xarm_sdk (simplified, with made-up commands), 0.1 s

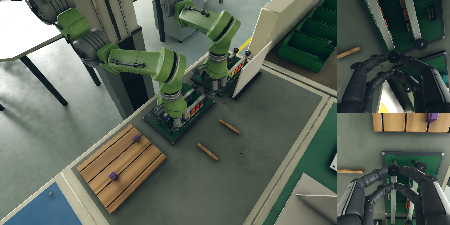R 412 -147 945, 0 0 -100, -100 -3 0, 17, tips 18 -17 147, 18 17 146, -18 6 142, -18 -6 142. L 423 69 944, 0 0 -100, -92 40 0, 17, tips 19 17 147, 18 -17 146, -18 -6 143, -18 6 143. Base. Camera 661 -378 1492, -43 37 -82, 73 68 -7
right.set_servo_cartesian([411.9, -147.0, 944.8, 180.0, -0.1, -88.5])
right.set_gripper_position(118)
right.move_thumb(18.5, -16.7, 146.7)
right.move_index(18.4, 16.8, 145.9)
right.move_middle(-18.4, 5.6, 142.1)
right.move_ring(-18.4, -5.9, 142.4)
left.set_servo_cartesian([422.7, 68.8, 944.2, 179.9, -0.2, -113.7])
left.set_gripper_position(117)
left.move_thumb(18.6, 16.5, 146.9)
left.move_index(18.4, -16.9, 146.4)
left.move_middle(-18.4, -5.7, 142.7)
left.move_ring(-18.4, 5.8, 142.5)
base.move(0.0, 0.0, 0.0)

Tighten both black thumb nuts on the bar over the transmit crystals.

right.set_servo_cartesian([419.8, -149.1, 945.2, 179.9, -0.1, -118.0])
right.set_gripper_position(18)
right.move_thumb(17.9, -0.7, 139.9)
right.move_index(18.4, -4.0, 136.7)
right.move_middle(-18.4, -3.3, 137.9)
right.move_ring(-18.4, 2.4, 138.8)
left.set_servo_cartesian([430.0, 62.8, 944.6, 179.8, -0.3, -143.7])
left.set_gripper_position(19)
left.move_thumb(18.6, 2.5, 140.9)
left.move_index(18.4, 1.2, 139.4)
left.move_middle(-18.4, 0.3, 139.7)
left.move_ring(-18.4, -0.2, 139.5)
base.move(-0.1, 0.0, 0.0)
